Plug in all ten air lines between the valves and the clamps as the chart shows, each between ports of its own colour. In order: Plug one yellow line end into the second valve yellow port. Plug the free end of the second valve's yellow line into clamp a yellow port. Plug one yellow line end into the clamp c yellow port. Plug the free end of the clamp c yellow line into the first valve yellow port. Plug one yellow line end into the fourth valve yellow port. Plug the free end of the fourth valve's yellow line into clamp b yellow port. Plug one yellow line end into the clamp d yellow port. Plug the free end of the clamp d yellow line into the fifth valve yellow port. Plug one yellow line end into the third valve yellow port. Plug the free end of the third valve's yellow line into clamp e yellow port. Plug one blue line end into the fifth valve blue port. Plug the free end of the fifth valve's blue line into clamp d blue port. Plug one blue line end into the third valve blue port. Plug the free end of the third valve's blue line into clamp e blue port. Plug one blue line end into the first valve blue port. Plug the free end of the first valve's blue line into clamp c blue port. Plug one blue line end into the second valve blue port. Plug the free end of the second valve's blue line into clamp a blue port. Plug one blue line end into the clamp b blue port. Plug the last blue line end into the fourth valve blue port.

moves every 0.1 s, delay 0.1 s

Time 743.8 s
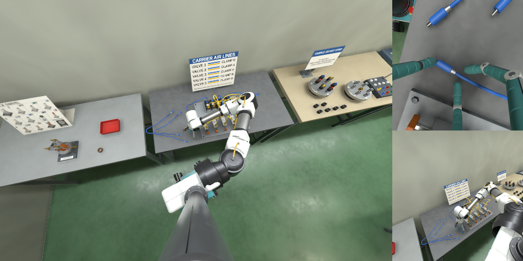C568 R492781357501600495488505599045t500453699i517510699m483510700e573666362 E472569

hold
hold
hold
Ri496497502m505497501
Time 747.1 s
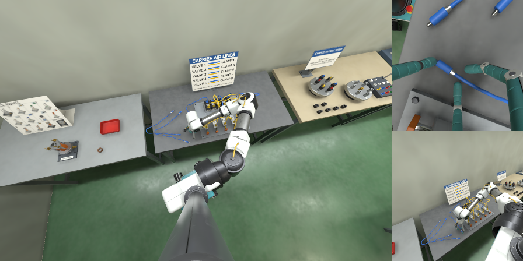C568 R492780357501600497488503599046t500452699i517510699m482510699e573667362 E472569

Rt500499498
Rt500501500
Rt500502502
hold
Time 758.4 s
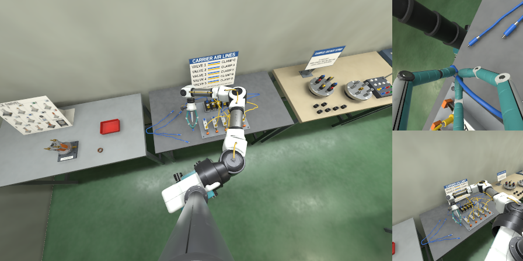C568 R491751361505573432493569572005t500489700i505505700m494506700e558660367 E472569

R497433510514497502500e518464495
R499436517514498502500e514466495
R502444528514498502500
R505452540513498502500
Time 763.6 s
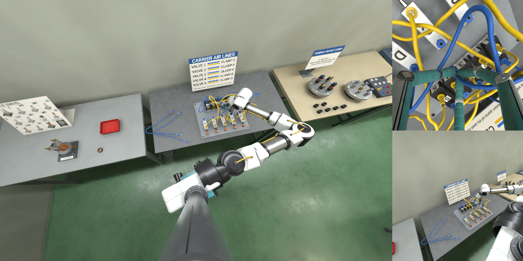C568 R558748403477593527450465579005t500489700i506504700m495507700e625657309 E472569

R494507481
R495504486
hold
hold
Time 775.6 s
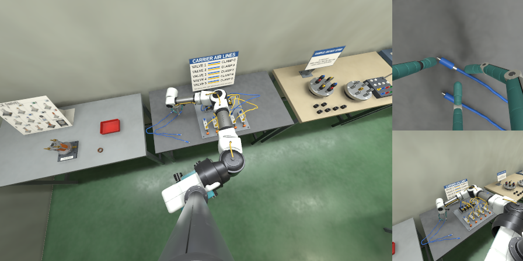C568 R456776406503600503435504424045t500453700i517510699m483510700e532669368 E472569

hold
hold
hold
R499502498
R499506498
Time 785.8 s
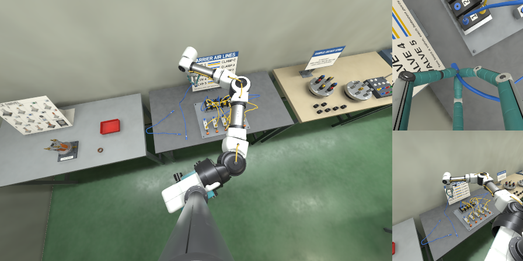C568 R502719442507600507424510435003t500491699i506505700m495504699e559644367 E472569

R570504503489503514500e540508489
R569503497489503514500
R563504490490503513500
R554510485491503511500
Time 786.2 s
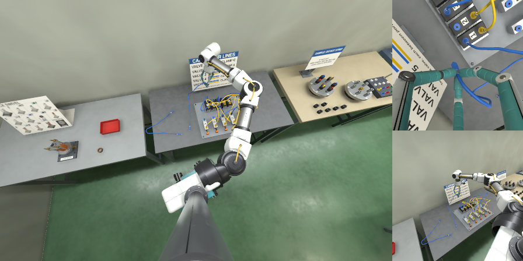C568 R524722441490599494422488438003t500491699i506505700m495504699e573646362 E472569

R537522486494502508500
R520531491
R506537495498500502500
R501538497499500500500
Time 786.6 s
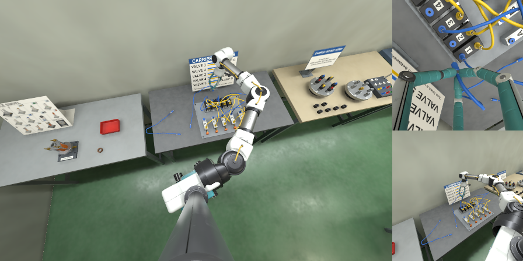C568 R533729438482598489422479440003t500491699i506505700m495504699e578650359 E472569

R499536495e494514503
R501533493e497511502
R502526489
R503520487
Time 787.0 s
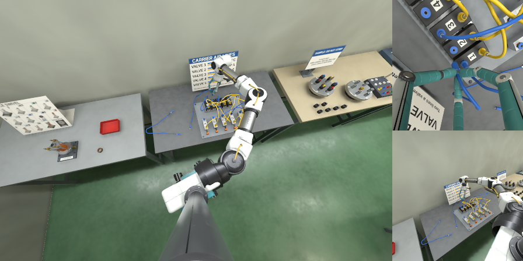C568 R534743436483598488422479441003t500491699i506505700m495504700e579654359 E472569

R502511489
hold
hold
hold
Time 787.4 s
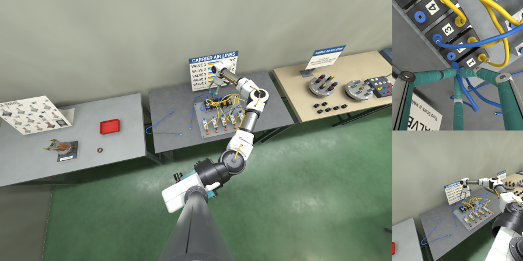C568 R534746434483598488422479441003t500491699i506505700m495504700e581655358 E472569

hold
R501504497501501503500
R502511497502501506500
R504517496503502508500
R504517497504502508500
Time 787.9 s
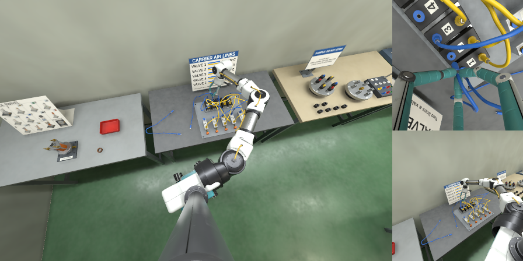C568 R535748434479597489423476441003t500491699i506505700m495504700e584657357 E472569

R503515497503501506500
R501512498
R500509498
R499508498
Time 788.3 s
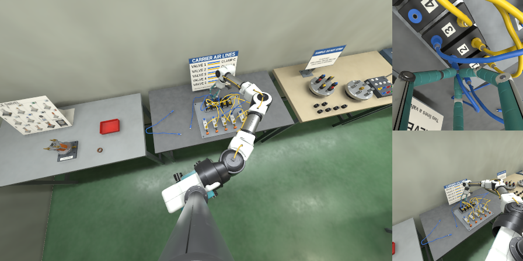C568 R535753434472596492424473441003t500491699i506505700m495504700e586659355 E472569

R499507498
R499506498t500515495i482488492m517489492
R500506498t500516494i480487490m519487490
Rt500518493i478485489m521486489
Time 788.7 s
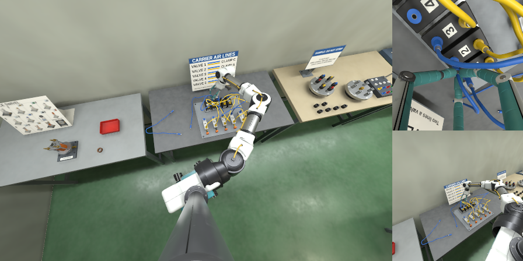C568 R535756435472596493424473441003t500491699i506505700m495505700e585660356 E472569

Ri477485488m522485488
Rt500518493
hold
hold
R499505497
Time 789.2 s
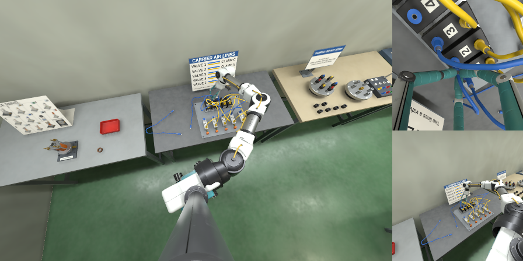C568 R535756435472596493424473441002t500492699i506506699m495505699e585660356 E472569

R499506496
R500507496
R500508496
R500508496499500500500
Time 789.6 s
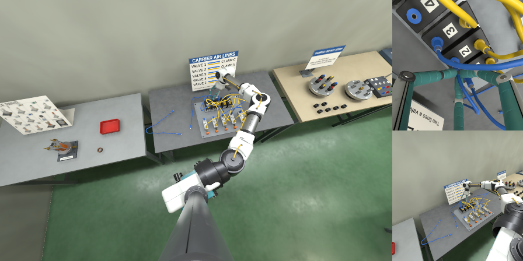C568 R535756435472596493424473441003t500492699i506506699m496505699e585660356 E472569

hold
hold
R500508496
R500510495
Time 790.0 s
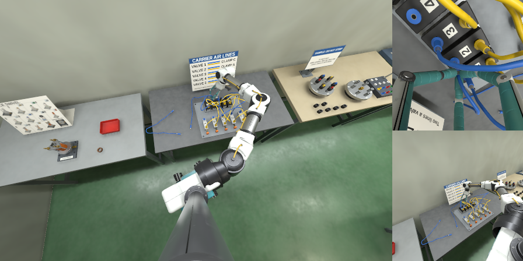C568 R535757435472596493424473441003t500492699i506506699m496505699e585660357 E472569

R500510495
R500508495
hold
hold
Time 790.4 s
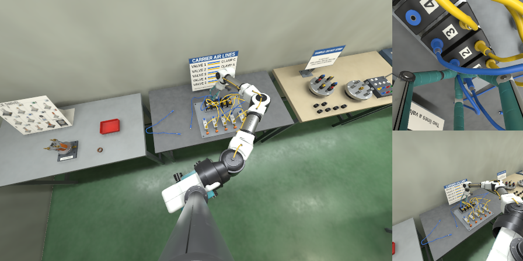C568 R535758435472596493424473441003t500492699i506506699m496505699e585661356 E472569

R499510495
R499511495
R499512494
R499513494
hold
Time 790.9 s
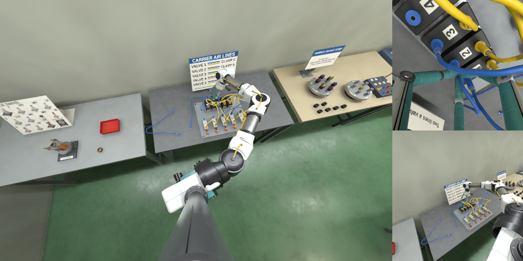C568 R535758435471596494424473441003t500493698i506506699m496506699e585661357 E472569

hold
R499508496
R498504497
R498501498e495497502
R498498499e495496502
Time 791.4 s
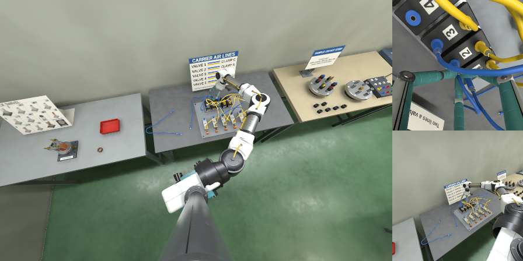C568 R535758435472596493424473441003t500492698i506506699m496505699e585661356 E472569

R498498498e496498502
R498498498
hold
hold
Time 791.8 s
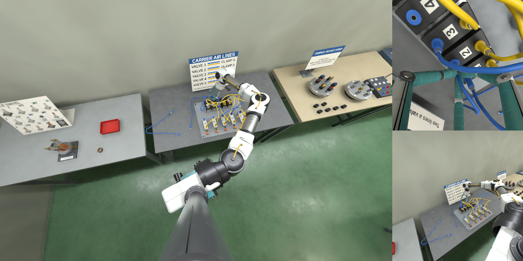C568 R535758434472596492424473441002t500492699i506506699m496505699e584660356 E472569

hold
R499497497
R499496498
R499495498
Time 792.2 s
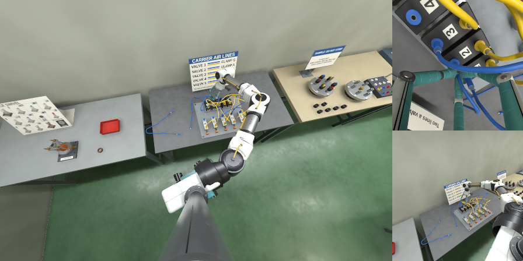C568 R535758434472596492424473441002t500492699i506506699m496505699e585660355 E472569

R499495498
hold
R499495498
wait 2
Rt500495499i504502499m496503499
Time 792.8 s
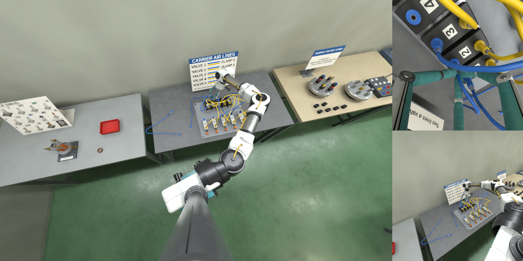C568 R535758434472596492424473441002t500492699i506505699m496505699e585660355 E472569

hold
Ri504503499m496503499
Rt500492501i505504500m494503500
Rt500491502i508504501m492503501
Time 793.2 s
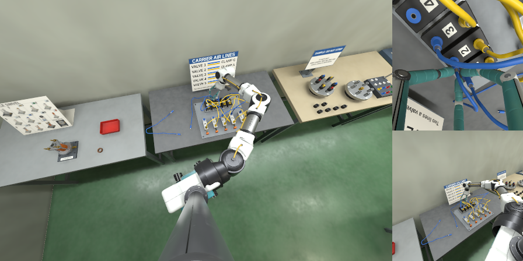C568 R535757434472596492424473441014t500485698i511508698m491508698e585660355 E472569

Rt500490502i507502501m492503501
Rt500491501
Rt500492501m498500501
Rt500492500
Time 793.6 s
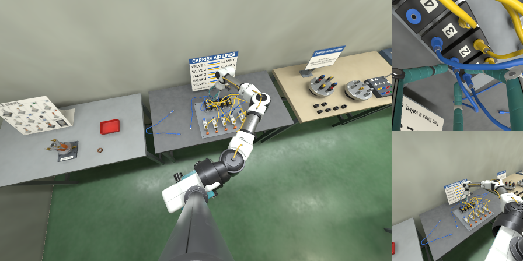C568 R535757434472596492424473441032t500472700i517510699m483510699e585660355 E472569

Rt500492500
Rt500492500
Rt500492500
Rt500492500
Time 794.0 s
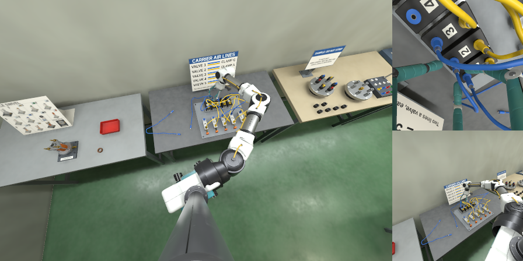C568 R535757434472596492424473441039t500462700i517510699m483510700e585660355 E472569

R499497498t500492499
R499488498t500494499
R499478498
R500467498
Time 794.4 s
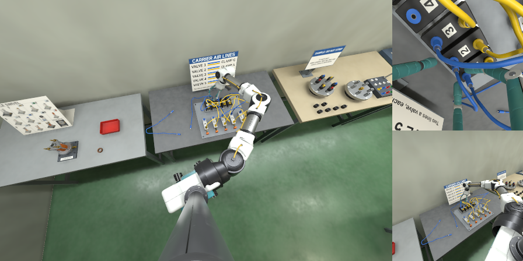C568 R535754434472596492424473441045t500453699i517510699m483510700e586659355 E472569

R500462497
R500456498
R499452498
R499446498e503483499
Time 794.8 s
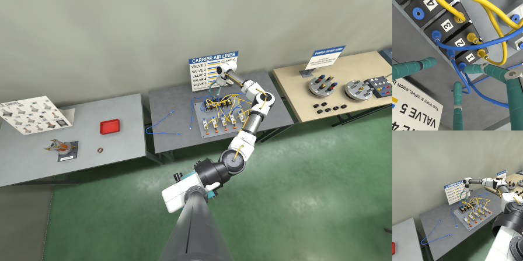C568 R535740434472596493424473441045t500453699i517510699m483510700e588655354 E472569

R500444497
R499442497
R499446497
R499453498
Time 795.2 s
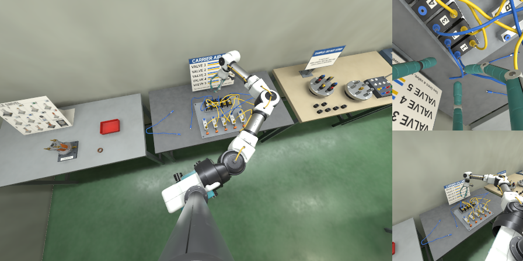C568 R535722434472596493424473441045t500453699i517510699m483510700e590649353 E472569

R499463498
R499477498
hold
hold
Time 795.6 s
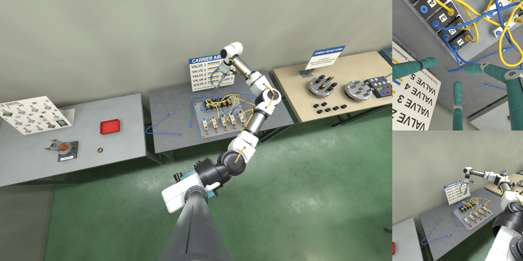C568 R535712434472596492424473441045t500453699i517510699m483510700e590647353 E472569

hold
R494499497500503499500
R486499496501506498500
R476499494501511496500e497496501
R467500493501515495500
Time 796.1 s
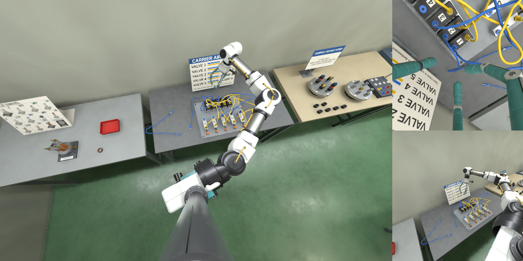C568 R532712433473596494421474445045t500453699i517510699m483510700e589646353 E472569

R460500492501519493500
R455501491501521493500
R454501491501522492500
R453501491500522492500
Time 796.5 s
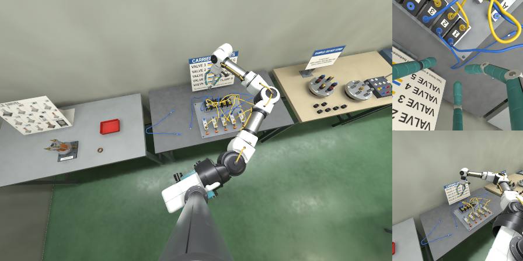C568 R519713432480598500409481464045t500453699i517510699m483510700e585645356 E472569

R453500491499522492500
R453501491499523493500e466494517
R454501491498523493500e463492516
R457502490498523494500
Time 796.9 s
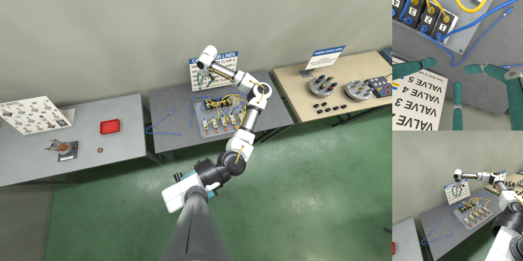C568 R504714429490599503401490490045t500453699i517510699m483510700e574643361 E472569

R461504488498523494500
R466507486498523495500
R471510483498523496500
R476512481498523497500
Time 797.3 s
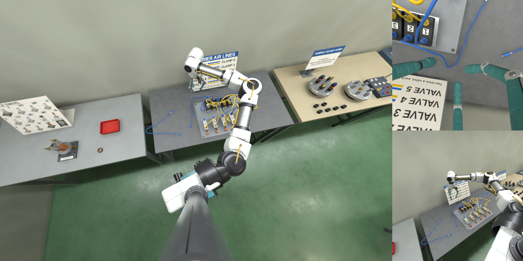C568 R492716426498600502402497517045t500453699i517510699m483510700e564642365 E472569

R481514478498523498500
R484516476499523498500
R488518474499524499500e499505501
R491519473499524499500e502505500
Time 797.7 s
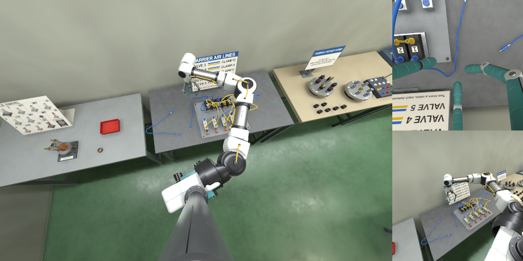C568 R486722419501600500410501544045t500453699i517510699m483510700e561644366 E472569

R493520472499524500500e505504499
R494520472499524500500e506508499
R495521472500524500500e506508499
R495520472500524499500
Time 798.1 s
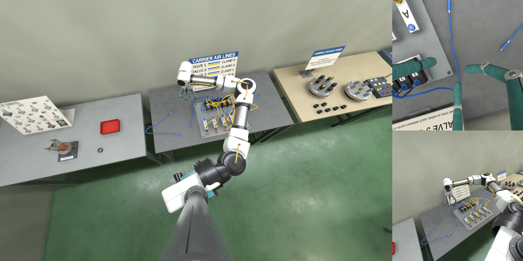C568 R483729410501600499426502568045t500453699i517510699m483510700e562645366 E472569

R495520471499523500500
R494520471499523500500
R495522471499523500500
R495523472499524500500
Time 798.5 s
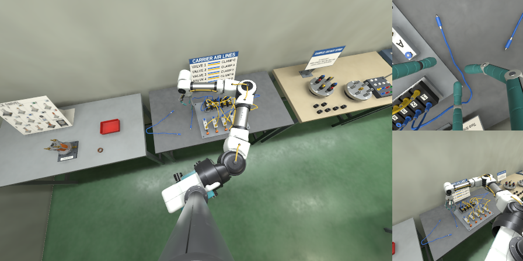C568 R482737400502600498448503585045t500453699i517510699m483510700e564648366 E472569

R496523472499524500500
R498525472499524500500
R500529472500524500500e506511498
R504535473500523500500
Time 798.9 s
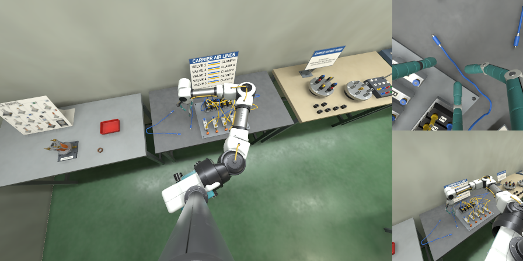C568 R481744392501600497471504596045t500453699i517510699m483510700e565651365 E472569

R509542475500522500500
R514548477499520500500
R515549482500516500500
R512547486500511500500
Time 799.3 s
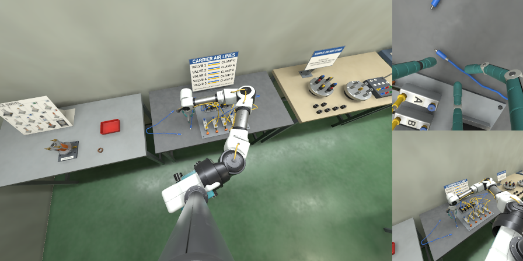C568 R483759384501600496498504600045t500453699i517510699m483510700e567658365 E472569

R507542492500506501500e501518498
R503535496
R501522498
R500510499501500500500
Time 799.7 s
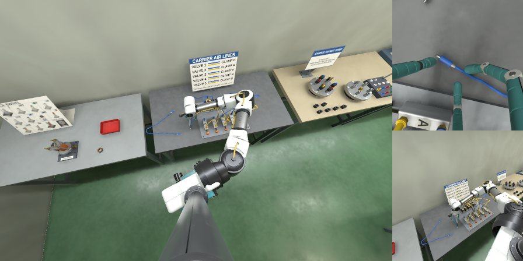C568 R486775381500600495508505600045t500453699i517510699m483510700e568665364 E472569

hold
hold
hold
R500502498500501500500
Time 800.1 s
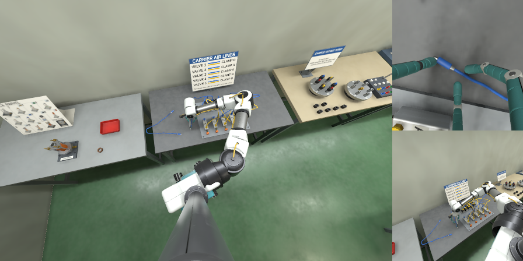C568 R486777381500600496508504600045t500453699i517510699m483510700e567665364 E472569

R501505497499502500500
R501508496499503500500
R500508496500503500500
R500507496
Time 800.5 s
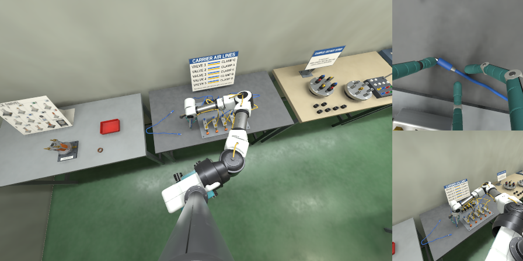C568 R487779380500600495510505599045t500453699i517510699m483510700e567667363 E472569

R500505497
hold
hold
Rt500501501
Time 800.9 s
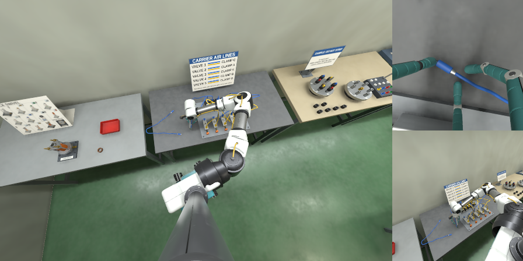C568 R487781380500600496511504599045t500453699i517510699m483510700e567668363 E472569

hold
Rt500502501
R499500499500500500500t500503500i498499500m502499499
Ri496497502m505497501
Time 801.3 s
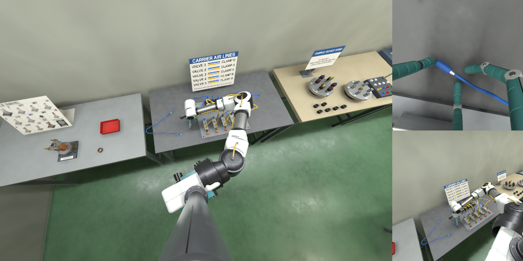C568 R487781380500600495511505599045t500453700i517510699m483510700e567668364 E472569

Rt500503499i496497502m505497501
Rt500502499i494497501m505497501
R500499499t500501498i492496499m507496499
Rt500499499i493496499
